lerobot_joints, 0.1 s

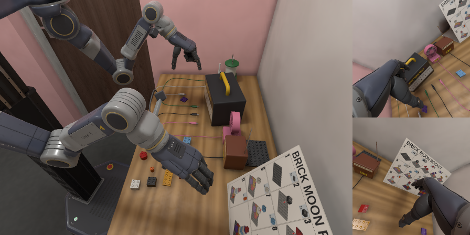R joints -29 45 16 81 -20 -87 8, 600 -56 236, 0 0 -100, 100 0 0, 96, tips 15 -12 123, 21 106 124, 4 106 125, -13 107 122, -28 104 102. L joints 52 33 -21 110 29 -101 -6, 463 381 267, 5 -5 -100, -99 -13 -4, 67, tips 15 9 124, 16 -101 125, 6 -44 75, -10 -40 67, -21 -39 60. Torso joints 628. Base. Camera 689 -281 693, -28 64 -72, 94 34 -7
{"right_j1.pos": -29.5, "right_j2.pos": 44.6, "right_j3.pos": 16.3, "right_j4.pos": 81.2, "right_j5.pos": -19.8, "right_j6.pos": -87.3, "right_j7.pos": 8.2, "right_grip.pos": 100, "right_thumb_x.pos": 15.0, "right_thumb_y.pos": -12.0, "right_thumb_z.pos": 123.1, "right_index_x.pos": 21.1, "right_index_y.pos": 105.6, "right_index_z.pos": 124.2, "right_middle_x.pos": 3.9, "right_middle_y.pos": 106.3, "right_middle_z.pos": 125.3, "right_ring_x.pos": -12.5, "right_ring_y.pos": 106.7, "right_ring_z.pos": 121.6, "right_little_x.pos": -28.1, "right_little_y.pos": 104.4, "right_little_z.pos": 102.2, "left_j1.pos": 52.1, "left_j2.pos": 33.3, "left_j3.pos": -21.0, "left_j4.pos": 109.8, "left_j5.pos": 28.7, "left_j6.pos": -101.1, "left_j7.pos": -6.5, "left_grip.pos": 70, "left_thumb_x.pos": 15.2, "left_thumb_y.pos": 9.4, "left_thumb_z.pos": 123.6, "left_index_x.pos": 15.6, "left_index_y.pos": -101.1, "left_index_z.pos": 124.6, "left_middle_x.pos": 5.9, "left_middle_y.pos": -43.9, "left_middle_z.pos": 74.8, "left_ring_x.pos": -9.7, "left_ring_y.pos": -40.2, "left_ring_z.pos": 66.6, "left_little_x.pos": -21.2, "left_little_y.pos": -38.7, "left_little_z.pos": 60.1, "t1.pos": 628.4, "forward.pos": 0.0, "left.pos": 0.0, "turn_left.pos": 0.0}

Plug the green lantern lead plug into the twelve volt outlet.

{"right_j1.pos": -29.5, "right_j2.pos": 44.6, "right_j3.pos": 16.3, "right_j4.pos": 81.2, "right_j5.pos": -19.8, "right_j6.pos": -87.3, "right_j7.pos": 8.2, "right_grip.pos": 100, "right_thumb_x.pos": 14.9, "right_thumb_y.pos": -12.0, "right_thumb_z.pos": 123.1, "right_index_x.pos": 21.1, "right_index_y.pos": 105.6, "right_index_z.pos": 124.3, "right_middle_x.pos": 3.9, "right_middle_y.pos": 106.3, "right_middle_z.pos": 125.3, "right_ring_x.pos": -12.6, "right_ring_y.pos": 106.7, "right_ring_z.pos": 121.6, "right_little_x.pos": -28.1, "right_little_y.pos": 104.3, "right_little_z.pos": 102.2, "left_j1.pos": 52.2, "left_j2.pos": 28.0, "left_j3.pos": -20.7, "left_j4.pos": 111.9, "left_j5.pos": 24.0, "left_j6.pos": -96.9, "left_j7.pos": -2.5, "left_grip.pos": 50, "left_thumb_x.pos": 15.2, "left_thumb_y.pos": -4.6, "left_thumb_z.pos": 122.6, "left_index_x.pos": 14.6, "left_index_y.pos": -86.1, "left_index_z.pos": 118.6, "left_middle_x.pos": 6.1, "left_middle_y.pos": -43.5, "left_middle_z.pos": 75.1, "left_ring_x.pos": -9.7, "left_ring_y.pos": -40.4, "left_ring_z.pos": 66.3, "left_little_x.pos": -20.8, "left_little_y.pos": -38.8, "left_little_z.pos": 59.1, "t1.pos": 628.3, "forward.pos": 0.0, "left.pos": 0.1, "turn_left.pos": 0.0}
